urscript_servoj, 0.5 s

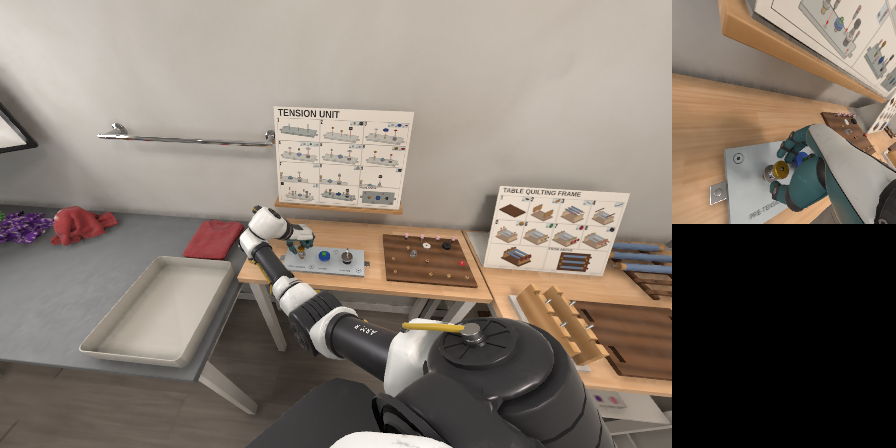R joints 41 -6 55 -41 -92 85, 580 -283 868, 0 0 -100, 10 -100 0, 33, tips 14 23 124, 24 70 125, 6 71 125, -10 41 63, -22 40 55. Torso joints 375. Base. Head -37 41. Camera 70 -53 1483, 59 -45 -67, -60 -80 1
servoj([0.7125, -0.0985, 0.9649, -0.7205, -1.6113, 1.4900])
rq_move(168)
set_thumb([0.014, 0.023, 0.124])
set_index([0.024, 0.070, 0.125])
set_middle([0.006, 0.071, 0.125])
set_ring([-0.010, 0.041, 0.063])
set_little([-0.022, 0.040, 0.055])
set_torso([0.375])
set_base([0.000, 0.000, 0.0000])
set_head([-0.6417, 0.7193])

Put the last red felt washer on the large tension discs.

servoj([0.7223, -0.1022, 1.0128, -0.7254, -1.6561, 1.4540])
rq_move(169)
set_thumb([0.014, 0.024, 0.124])
set_ring([-0.010, 0.041, 0.066])
set_little([-0.022, 0.040, 0.059])
set_base([0.000, 0.000, 0.0002])
